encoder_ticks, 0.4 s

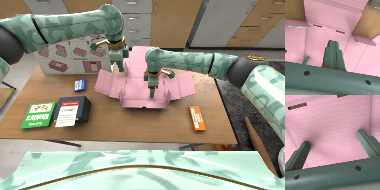R joints 77 16 -93 82 100 -94 8, 486 -51 815, 0 0 -100, -100 2 0, 99. L joints 94 23 -95 83 123 -104 2, 514 102 931, -8 0 -100, 100 -2 -8, 0. Torso joints 317. Base. Head 0 60. Camera 139 0 1336, 50 0 -87, 0 -100 0
2928,2234,990,2982,3184,975,2135,99,3115,2309,971,2998,3453,868,2071,0,317,0,0,2048,2047,2734

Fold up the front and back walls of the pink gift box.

2919,2230,989,2969,3180,980,2119,100,3060,2166,1032,2642,3303,942,1833,0,317,0,0,2048,2046,2733
